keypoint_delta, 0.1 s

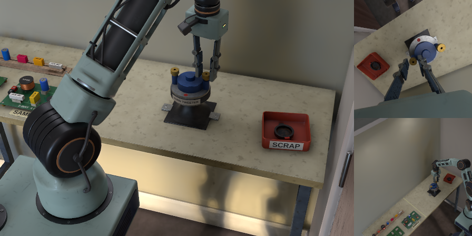R 61 784 1125, 0 100 0, -86 0 50, 31. Base. Camera 944, -2 64 76, 100 2 0

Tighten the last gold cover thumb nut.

R500500499502500507498500497 B500500500
